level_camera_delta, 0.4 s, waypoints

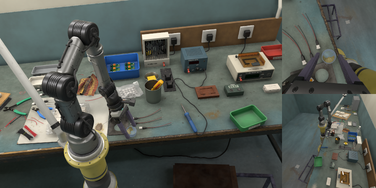R -115 915 740, 32 93 -17, -35 -5 -93, 64. Camera 942, -5 68 73, 100 7 0

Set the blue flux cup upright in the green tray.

R501501501500500500477
